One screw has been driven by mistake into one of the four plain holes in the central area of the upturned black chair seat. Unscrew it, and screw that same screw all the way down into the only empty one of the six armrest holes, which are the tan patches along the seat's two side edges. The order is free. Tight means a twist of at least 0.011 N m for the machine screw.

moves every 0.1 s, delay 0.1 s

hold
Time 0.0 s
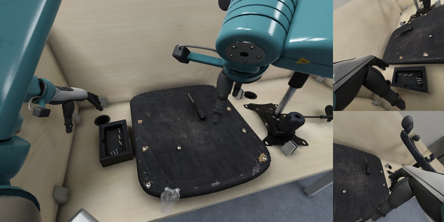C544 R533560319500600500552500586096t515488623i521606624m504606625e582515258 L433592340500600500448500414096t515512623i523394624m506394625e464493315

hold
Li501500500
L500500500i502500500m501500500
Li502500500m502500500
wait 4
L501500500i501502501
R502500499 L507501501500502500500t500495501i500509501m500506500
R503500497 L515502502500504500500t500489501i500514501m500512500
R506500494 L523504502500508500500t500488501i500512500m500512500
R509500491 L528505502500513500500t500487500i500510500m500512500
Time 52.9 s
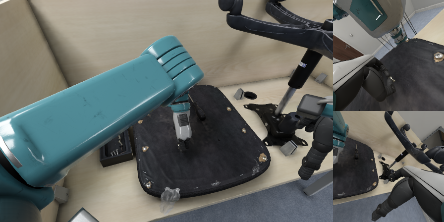C544 R562560290500600500552500586096t515488623i521606624m504606625e612517231 L512625335503600496457505590000t518465606i519443608m507457567e499530310

L499497501500445500500e506482491
L498498501500449500500e508484488
L498499501500468500500
L499500500500488500500
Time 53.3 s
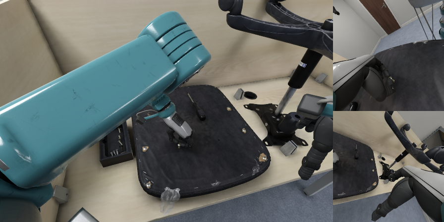C544 R562560290500600500552500586096t515488623i521606624m504606625e612517231 L511624336505600499407505537000t518465606i519444608m507457567e502524306

hold
L500500500
hold
hold
L498496502500499500500
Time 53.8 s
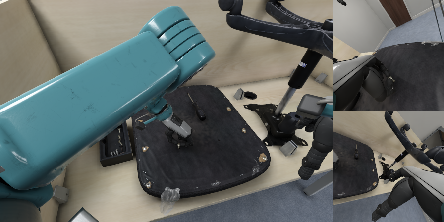C544 R562560290500600500552500586096t515488623i521606624m504606625e612517231 L511624336505600499406505533000t518465606i519444608m507457567e502524306

L494492505499496500500t500497499i500504498m500499499
L489488509499493499500
L484487513500490500500m500499499e490487506
L479490516500487500500m500500499e484486511
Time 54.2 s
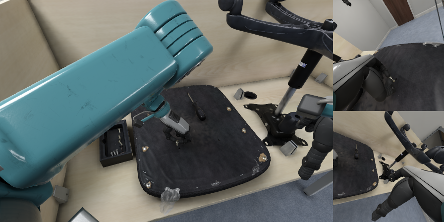C544 R562560290500600500552500586096t515488623i521606624m504606625e612517231 L508621339506600498403506525001t517466606i519444608m507456566e499520308

L476494519500484500500t501496498e480490515
L473499521500482500500m500500499e478494517
L471499523500481500500e477494516
L469500523500480500500e475495516
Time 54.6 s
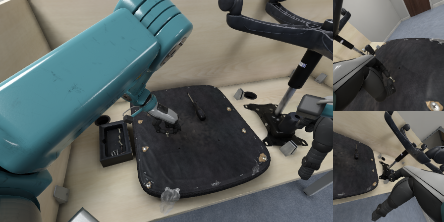C544 R562560290500600500552500586096t515488623i521606624m504606625e612517231 L497618347506600500400506501001t518466606i519444608m507456565e490517315

L468500525500480500500e473495516
L468501524500480500500e481500513
L470500524500481501500e488503507
L472501521500482501500
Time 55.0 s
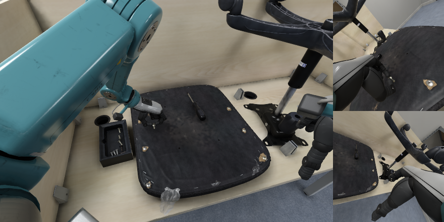C544 R562560290500600500552500586096t515488623i521606624m504606625e613517231 L484619357506600501404506472001t518466606i519444608m507456565e481516320

L474501520501483500500
L477503518501485500500
L482504515500488500500
L488504510500492500500
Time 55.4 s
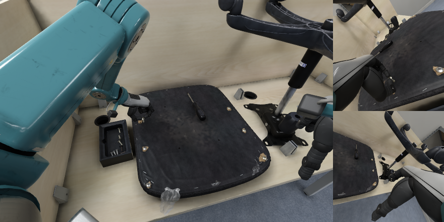C544 R562560290500600500552500586096t515488623i521606624m504606625e612517231 L474619366505600502413506450001t518466606i519444608m507456565e476518323

L492503506500495500500
L496502503
L499501501501499501500
L500500500
